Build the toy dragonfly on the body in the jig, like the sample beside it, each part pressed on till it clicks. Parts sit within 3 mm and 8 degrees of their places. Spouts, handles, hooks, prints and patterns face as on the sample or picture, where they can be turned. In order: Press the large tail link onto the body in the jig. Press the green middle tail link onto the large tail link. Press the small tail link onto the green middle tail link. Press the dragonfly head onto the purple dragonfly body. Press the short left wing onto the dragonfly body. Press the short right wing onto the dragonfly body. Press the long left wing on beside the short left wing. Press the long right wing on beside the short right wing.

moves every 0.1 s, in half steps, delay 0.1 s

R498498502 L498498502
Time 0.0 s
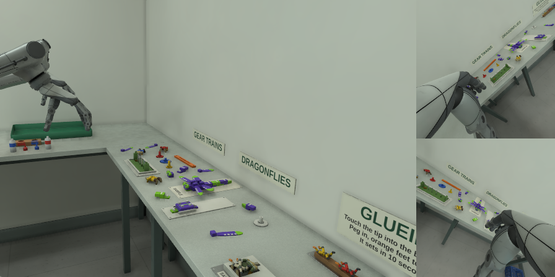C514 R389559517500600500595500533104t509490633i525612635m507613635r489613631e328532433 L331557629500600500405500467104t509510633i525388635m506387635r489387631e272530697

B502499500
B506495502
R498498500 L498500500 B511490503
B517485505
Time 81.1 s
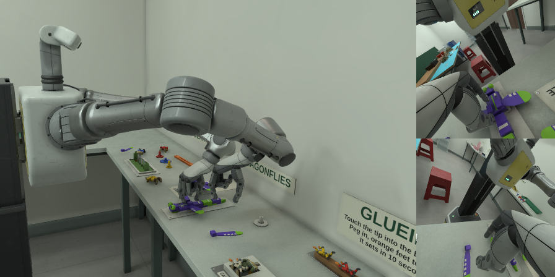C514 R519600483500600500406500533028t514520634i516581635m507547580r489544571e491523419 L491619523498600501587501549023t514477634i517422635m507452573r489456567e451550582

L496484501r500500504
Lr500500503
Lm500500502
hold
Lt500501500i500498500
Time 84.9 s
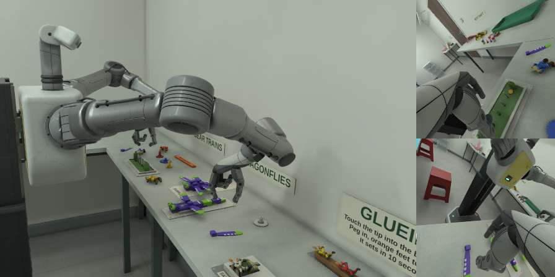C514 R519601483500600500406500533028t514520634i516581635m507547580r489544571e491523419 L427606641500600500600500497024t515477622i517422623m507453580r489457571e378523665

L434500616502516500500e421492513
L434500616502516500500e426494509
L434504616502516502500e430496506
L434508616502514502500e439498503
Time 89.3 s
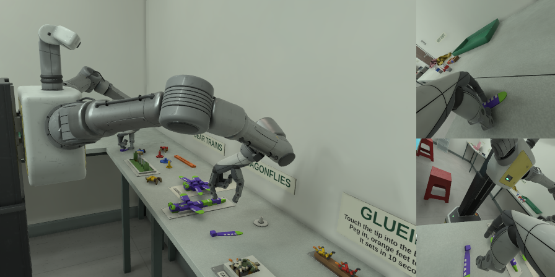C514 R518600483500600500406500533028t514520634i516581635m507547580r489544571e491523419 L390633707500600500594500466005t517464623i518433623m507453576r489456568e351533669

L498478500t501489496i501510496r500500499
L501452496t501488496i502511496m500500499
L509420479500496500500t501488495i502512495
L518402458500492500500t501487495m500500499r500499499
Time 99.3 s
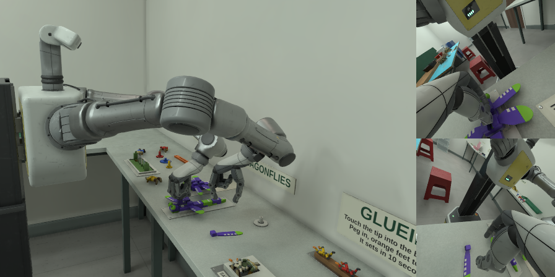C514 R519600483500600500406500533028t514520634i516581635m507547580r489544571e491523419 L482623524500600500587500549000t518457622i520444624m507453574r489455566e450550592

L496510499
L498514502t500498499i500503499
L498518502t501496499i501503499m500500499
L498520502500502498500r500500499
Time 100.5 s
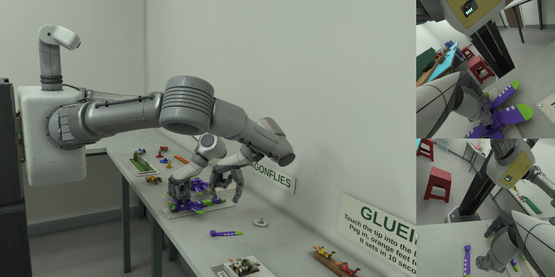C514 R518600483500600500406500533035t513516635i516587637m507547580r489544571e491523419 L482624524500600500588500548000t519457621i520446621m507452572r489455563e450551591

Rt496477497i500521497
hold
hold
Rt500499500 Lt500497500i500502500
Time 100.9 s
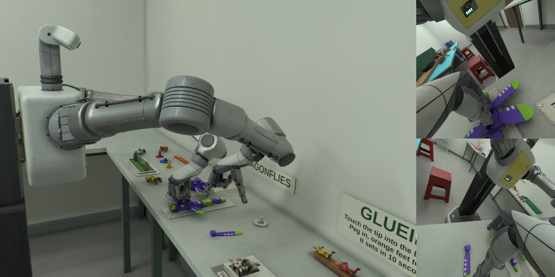C514 R518600483500600500406500533072t509491633i516611634m507547580r489544571e491523419 L482624524500600500588500548000t519457621i520446621m507452572r489455563e450551591

hold
Lt500496500
R498500502500498500500t501505501i500493501 L497514504t500497501i500501501
R498502502500488500500t501509501i500490501 L497508504t499505502i499493503m500500502r500500502
R500506502500478500500t502511501i500488501 L497502504t497516502i497480503m499501506r500501506
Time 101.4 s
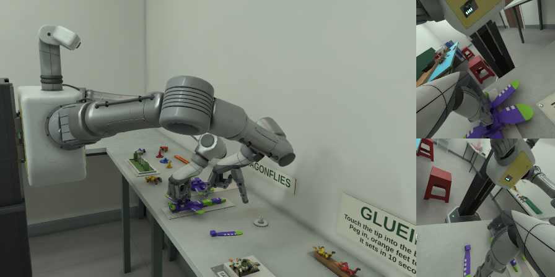C514 R518601483500600500405500532069t509493634i516608635m507547580r489544571e491523420 L482624524500600500588500548000t519457621i520446621m507452572r489455564e450551591

R500510502500468500500t502511500i500489500 L497498504t496523501i496474502m499500505r500501506
R500512502500460500500t502510499i500489497 L497488504t496523501i496474502m499499504r500501506
R499514504500454498500t502509496i500489493 L496472501t498515500i498482500m500500502
R497516504500448498500t502509493i500490490 L493448503t499507500i500495500m500500503
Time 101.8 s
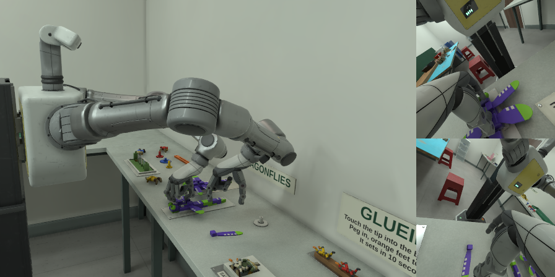C514 R519603483500600501401500511050t511505634i516594635m507547580r489544571e494524424 L482623524500600500588500548023t515476622i517422624m506453577r489457570e450550592

R497518504498444500500t502510490i500490491 L489418508t500501500i500501500
R497518504498444500500t502510492i500496495 L477402521t500498500
R499518504498444500500t502508495i501496498e522502542 L457406544i500502500
R499520504500444500500t500501498i500497500e520500541 L438424566e470440582
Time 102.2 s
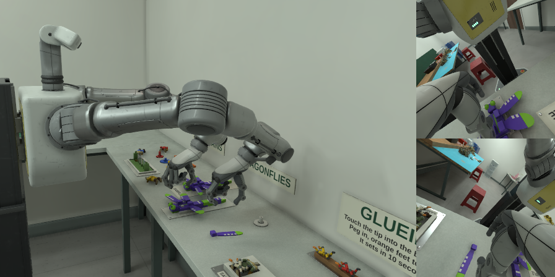C514 R519608484500600501405500468029t514519624i516582624m507547580r489544571e500525433 L479606527501600500588499548030t514481622i516418623m506453580r489457572e448537600

R499520506500442498500 L423450582e457452599
R499520504498444498500t500499500i500498500 L416472589
R500518502498444498500t500502500 L412490592
R500518502498444500500t500501500 L414500592
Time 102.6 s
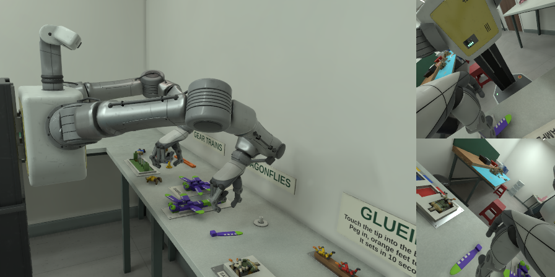C514 R520612485500600500426500433028t515519622i517579624m507547580r489544571e502525439 L464597544502600500588499548029t515481622i516418623m506453580r489457572e437528622

R500518502500442500500t500504500i501495499m500500499r500500499 L418506587
R499518504500442500500t500500499i500500499m500500501r501500500 L428510576
R499518504500444498500t500502500i500501500 L450516551
R500518502500446498500t500501500m500500501r500500501 L472520528
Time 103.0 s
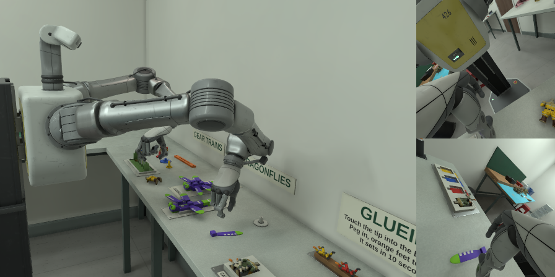C514 R520616485499600501459500409024t515522622i517577623m507547580r489544571e504525442 L449598560502600500588499548029t515481622i517418623m506453580r489457572e426528637

R500518502500446500500e504494515 L488514510
R500518502498450500500e504492515 L495506503
R497514504498454498500
R497512504500462498500
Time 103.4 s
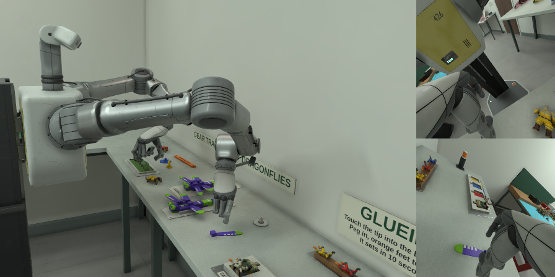C514 R521620485499600500492500400024t515523622i517578623m507547581r489544572e504524443 L447600562500600500588500548029t515481622i517418623m506453580r489457572e425529638

R498508502500470500500
R498506500500480500500
hold
hold
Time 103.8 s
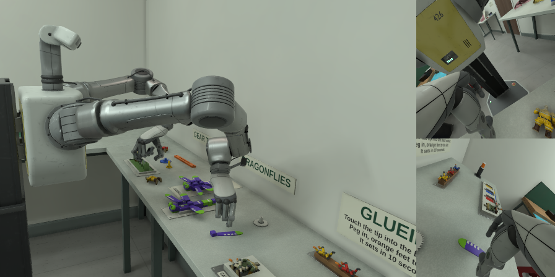C514 R521623486500600500516500401024t515523622i517578623m507547581r489544572e504524443 L447600562500600500588500548029t515481622i517418623m506453580r489457572e425529638

hold
hold
R498514502t500501500
R496532501t501504500i501496500
R496540501t501505500
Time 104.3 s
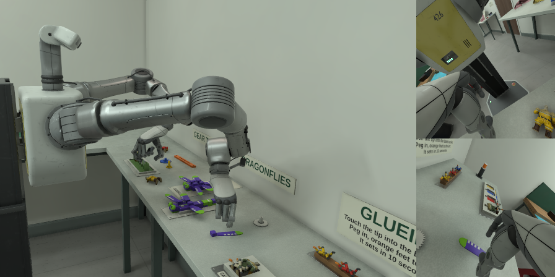C514 R521625486500600500515500401024t515523622i517578623m507547581r489544572e505526445 L447600562500600500588500548029t515481622i517418623m506453580r489457572e425529638

R496538501t501505500i500495500
R498528502t501505500i500495500
R498518500t501505500i500495500
R498508500t501505500i501495500
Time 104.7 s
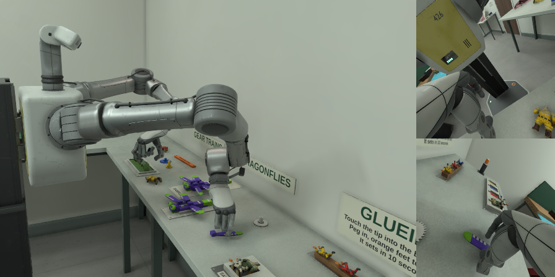C514 R521632486500600500515500401014t516529622i518572623m507547581r489544572e506529447 L447600562500600500588500548029t515481622i517418623m506453580r489457572e425529638

Rt501505500i501495500
Rt501505500
Rt501505500i500496500
Rt501505500i500496500
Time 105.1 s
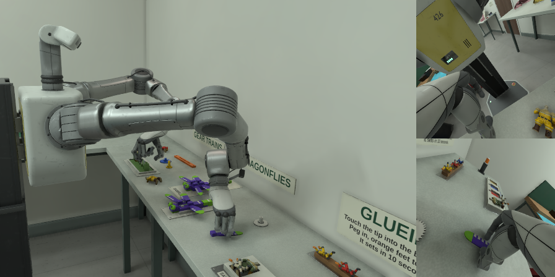C514 R521633486500600500515500401006t517535622i519567623m507547581r489544572e506530447 L447600562500600500588500548029t515481622i517418623m506453580r489457572e425529638

Rt500505498i500496498m500500499r500500499
Ri501495498m500500497r500500498
Rt501506498i501494498r500500497
Rt501507498i501493498m500500497
Rt501508498r500500498
Rt501509497i501492497m500500498
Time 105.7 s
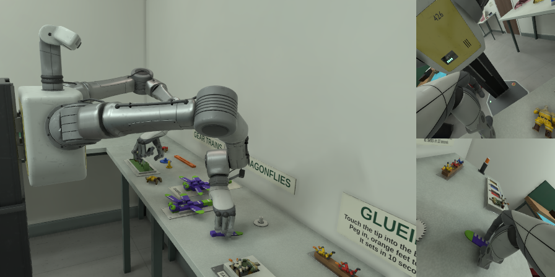C514 R521633486500600500515500401005t517536623i518567623m507547577r489544569e506530447 L447600562500600500588500548029t515481622i517418623m506453580r489457572e425529638

hold
R496496499t501510497i502490497r500501499
R496478499t501511496i502490496m500500499r500501498
R496452501500502500500t501512496i502489496
R486420510500514498500t501512495i502488494m500500499e489460494
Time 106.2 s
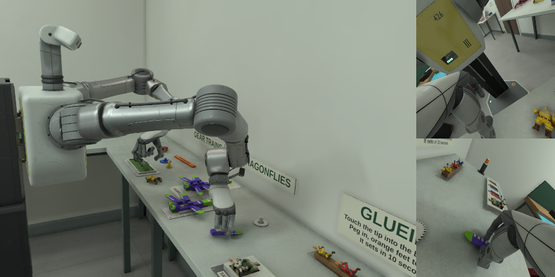C514 R521629486500600500515500401005t517536623i519567624m507547575r489545566e505527445 L447600562500600500588500548029t515481622i517418623m506453580r489457572e425529638

R473400518498530498500t501513495i502487494m500500499
R455410530498552498500t501514495r500500499
R444438540500570498500t501514495i502486493m500500499
R437466545500578498500t501515494i502485492
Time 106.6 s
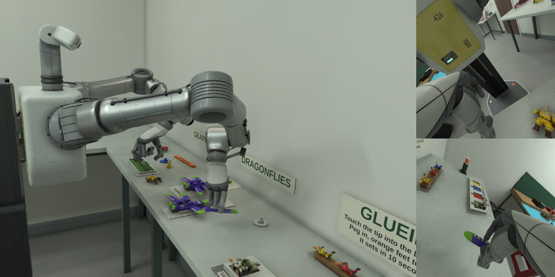C514 R513612491502600500482501402005t517536623i519567624m507547574r489545565e504521446 L447600562500600500588500548029t515481622i517418623m506453580r489457572e425529638

R437484545498580498500t501516494i502484492m500500499e512510528
R435494545498580500500t502517493r500500499e511512524
R435500545498578500500t502518493i504483491m500500499
R437506543498576500500t502518493i504482491
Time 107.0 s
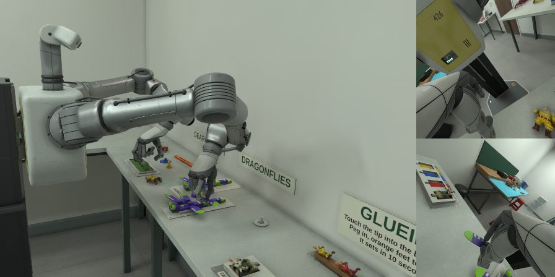C514 R500610500504600497432500426005t517536623i519567624m507547573r489545565e506523449 L447600562500600500588500548029t515481622i517418623m506453580r489457572e425529638

R441510542500574500500t502519492i503481490m500500499
R444522538500570500500t502519492i501480489
R450534535500560500500t502520491r500501499
R464542523500540500500t502521491i504479489m500501499
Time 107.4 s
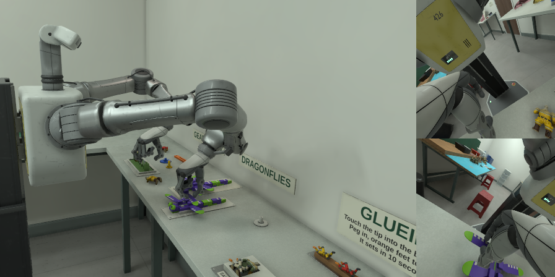C514 R489614508503600494406501466005t517536623i518567624m507547572r489545564e507527449 L447600562500600500588500548029t515481622i517418623m506453580r489457572e425529638

R482542512500520500500t502522490i504478488e507522509
R493526503t503522490i503478487r500500499e505512509
R496508501502502500500t502523489i498478486m500500499
Rt503524489i500477486
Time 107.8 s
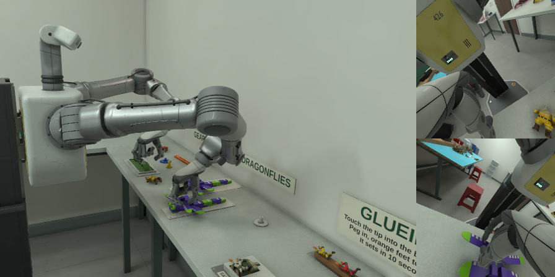C514 R487620510502600494403500475005t517536623i521567624m507548571r489546563e507530450 L447600562500600500588500548029t515481622i517418623m506453580r489457572e425529638

Rt503525488m500500499
R498502500t504526487i504476485m500500499r500500499
R499512504500494502500t504527487i505475485
R499522506502490502500t504528486i505475484m500500499
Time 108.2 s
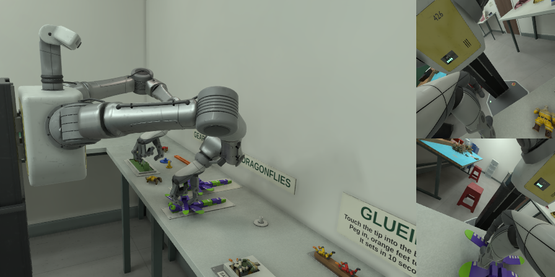C514 R487621510501600494404500474005t517536623i519567624m507548570r489545562e508531450 L447600562500600500588500548029t515481622i517418623m506453580r489457572e425529638

R499522504502492502500t504529486i505474484r500501499
R498514502500496500500t504529485i505474483
R496508499t504530485i505473483m500500499 L496498499
R496506499t504531484i505473482
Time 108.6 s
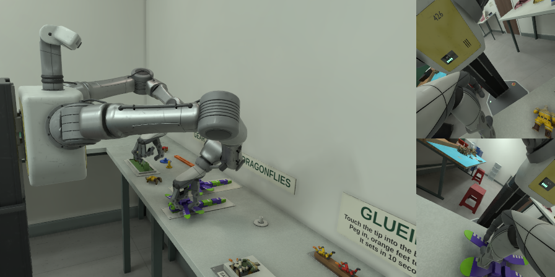C514 R488625510501600495405499470005t517536623i519566624m507548569r489546561e508533452 L447600562500600500588500548029t515481622i517418623m506453580r489457572e425529638

R498506500t504531484i505472482
Rt505532483i506472481r500500499
R498500502t505532483m500501499
Rt505532483
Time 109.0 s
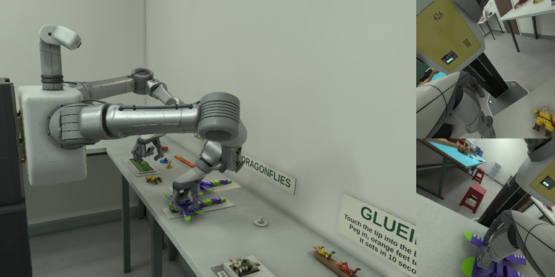C514 R488626510501600495405499470005t517536623i518566624m507548568r489546560e509534452 L447600562500600500588500548029t515481622i517418623m506453580r489457572e425529638

Rt505532483
Rt504532483
Rt504532483
R498494500t504532483
R498490500t504532483
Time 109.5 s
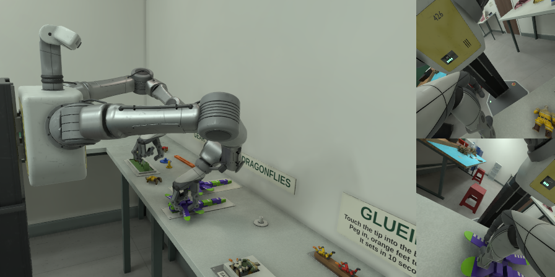C514 R487626510501600495405499470006t517536623i518566624m507549568r489546560e509534452 L447600562500600500588500548029t515481622i517418623m506453580r489457572e425529638

R498488502t504532483
R498490502t504532483
Rt504532483
R496496499t504532483
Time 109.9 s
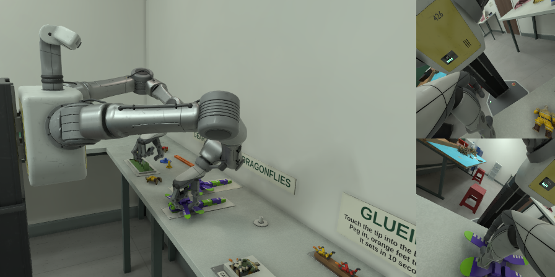C514 R488624510501600495405499470006t517536623i518566624m507549568r489546560e508533452 L447600562500600500588500548029t515481622i517418623m506453580r489457572e425529638

Rt504532483
Rt504532483
Rt504532483
R498496502494500497500t504532483
R498494502488498496500t504532483
R498494502484498496500t504532483
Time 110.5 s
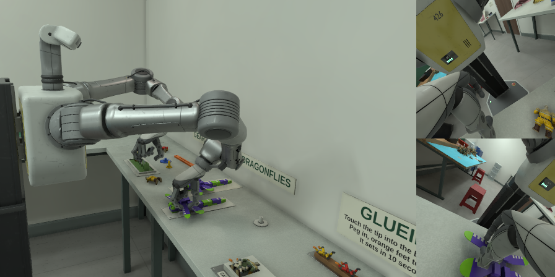C514 R487624510502600492405500470006t517536623i518566624m507549568r489546560e509532454 L447600562500600500588500548029t515481622i517418623m506453580r489457572e425529638

R498496502486498496500t504532483
R496500501t504532483
R496508501t504532483
R496510499t504532483
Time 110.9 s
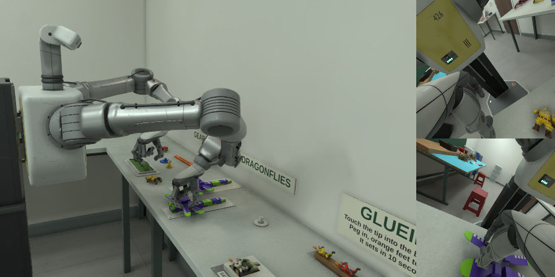C514 R487624510504599485405499469006t517536623i518566624m507549568r489546560e510532458 L447600562500600500588500548029t515481622i517418623m506453580r489457572e425529638

R498508500t504532483
R498504500t504532483
R498504502t504532483
Rt504532483
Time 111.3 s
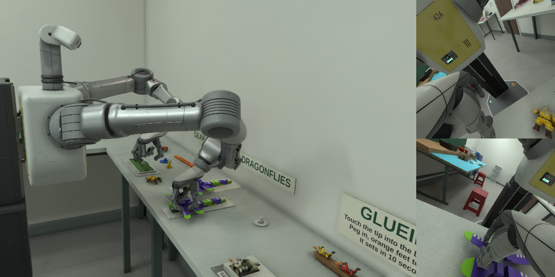C514 R487626510504599485405499469006t517536623i518566624m507549568r489546560e510533458 L447600562500600500588500548029t515481622i517418623m506453580r489457572e425529638

Rt504532483
Rt504531484
Rt504531484
Rt503525489i505477487
Rt501509497i502492496
Rt500499500i500501500
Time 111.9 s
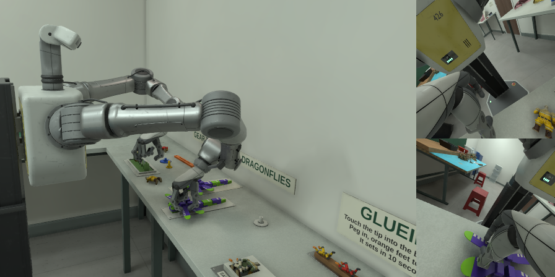C514 R487626510504599485405499469006t517536623i518567624m507549568r489546560e510534458 L447600562500600500588500548029t515481622i517418623m506453580r489457572e425529638

hold
Rt500498500
Rt500498500i500502500m500500501r500500501
Rt499496500i499503500m500499505r500498505
Rm500499506r500499506
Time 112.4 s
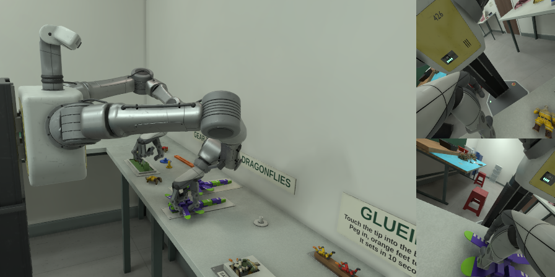C514 R487626510504599485405499469008t517534623i518568624m507549568r489546561e510534458 L447600562500600500588500548029t515481622i517418623m506453580r489457572e425529638

Rt500498499i500501499m500500506r500499506
Rm500500506r500499506
Rm500499506
Rm500500502r500499503
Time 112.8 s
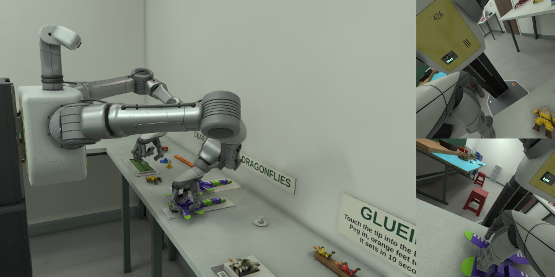C514 R487626510504599485405499469011t517532622i518570623m507548576r489544569e510534458 L447600562500600500588500548029t515481622i517418623m506453580r489457572e425529638

Rm500500502
Rm500500502r500500501
R496496499m500500502
R495488503m500499501
R493480509504496501500
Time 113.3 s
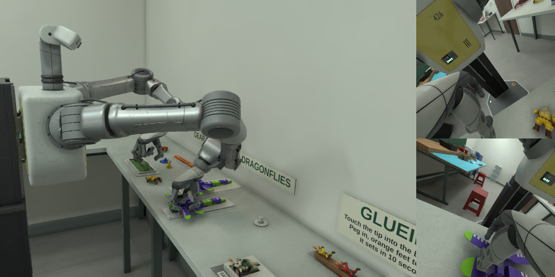C514 R487625510504599485405499469011t517532622i518570623m507547580r489544571e510533458 L447600562500600500588500548029t515481622i517418623m506453580r489457572e425529638

R486478524512490504500
R482480538518486505500
R480488541517484507500e503498521
R482494538515486506500
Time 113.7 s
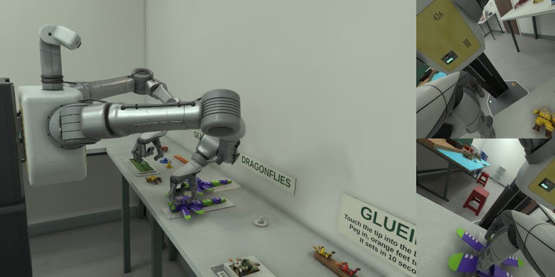C514 R484622517502600495408500460010t517532622i518570623m507547580r489544571e510532460 L447600562500600500588500548029t515481622i517418623m506453580r489457572e425529638

R488498525510492503500
hold
R496498499502498500500
hold
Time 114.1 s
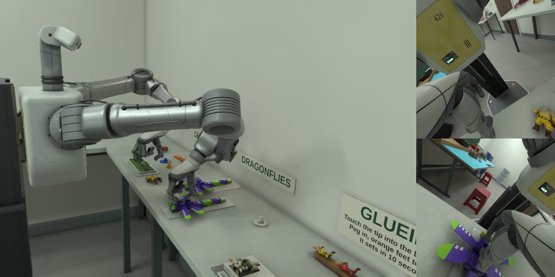C514 R483622520500600500410500457010t517532622i518570623m507547580r489544571e510532461 L447600562500600500588500548029t515481622i517418623m506453580r489457572e425529638

R498498500500500500500
Rt500501500i500499500
R498500500t500504500i500496500
hold
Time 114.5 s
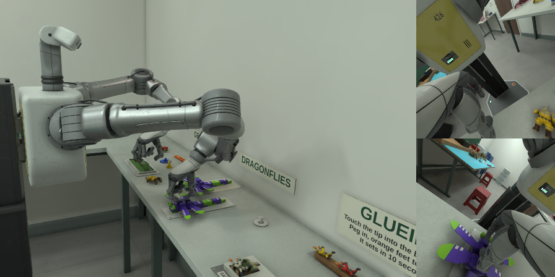C514 R483622520500600500410500457009t517533622i518569623m507547580r489544571e510532461 L447600562500600500588500548029t515481622i517418623m506453580r489457572e425529638

Rt501504500i501496500
Rt501505500i501495500
hold
Rt501504500i500496500
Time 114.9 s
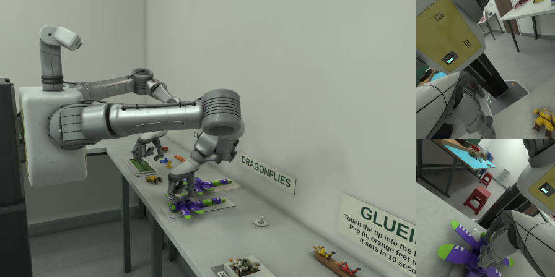C514 R483622520500600500410500457000t518538622i519563624m507547580r489544571e510533461 L447600562500600500588500548029t515481622i517418623m506453580r489457572e425529638

Rt501504500i500495500
Rt501504500
Rt501504500i501495500
Rt501504500i501495500
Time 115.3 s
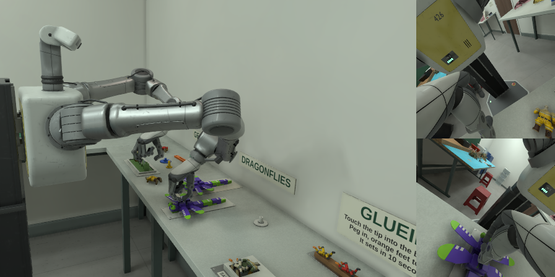C514 R483622520500600500410500457000t518543622i519559624m507547580r489544571e510533461 L447600562500600500588500548029t515481622i517418623m506453580r489457572e425529638

Rt500502499i500498499
R498500502t500504499i500496498m500500497r500500497
hold
R498500500m500500496r500500497
R498500500m500500497r500500497
